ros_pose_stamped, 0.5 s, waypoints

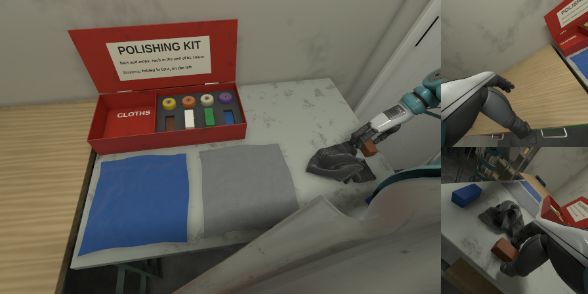R 223 -641 849, 0 0 -100, 36 93 0, 49, tips 15 15 124, 21 79 126, 5 79 126. L 334 458 1198, 0 0 -100, -100 0 0, 96, tips 15 12 123, 21 -106 124, 4 -106 125. Base. Head -31 54. Camera 118 -38 1390, 50 -30 -81, -52 -85 0
right_pose: {position: {x: 0.2230, y: -0.6408, z: 0.8493}, orientation: {x: -0.182, y: -0.983, z: 0.000, w: 0.002}}
right_gripper: {position: 0.0489}
right_thumb: {thumb_x: 0.0149, thumb_y: 0.0148, thumb_z: 0.1243}
right_index: {index_x: 0.0212, index_y: 0.0786, index_z: 0.1257}
right_middle: {middle_x: 0.0045, middle_y: 0.0786, middle_z: 0.1258}
left_pose: {position: {x: 0.3342, y: 0.4585, z: 1.1981}, orientation: {x: -0.707, y: 0.707, z: 0.000, w: 0.000}}
left_gripper: {position: 0.0960}
left_thumb: {thumb_x: 0.0152, thumb_y: 0.0119, thumb_z: 0.1231}
left_index: {index_x: 0.0212, index_y: -0.1056, index_z: 0.1243}
left_middle: {middle_x: 0.0041, middle_y: -0.1062, middle_z: 0.1253}
base: {forward: 0.0000, left: 0.0000, turn_left: 0.000}
head: {pan: -0.547, tilt: 0.951}

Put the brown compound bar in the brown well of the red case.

right_pose: {position: {x: 0.2230, y: -0.6408, z: 0.8483}, orientation: {x: -0.182, y: -0.983, z: 0.001, w: 0.002}}
right_gripper: {position: 0.0381}
right_thumb: {thumb_x: 0.0149, thumb_y: 0.0198, thumb_z: 0.1243}
right_index: {index_x: 0.0212, index_y: 0.0726, index_z: 0.1257}
right_middle: {middle_x: 0.0046, middle_y: 0.0727, middle_z: 0.1258}
base: {forward: 0.0000, left: -0.0001, turn_left: 0.000}
head: {pan: -0.545, tilt: 0.951}
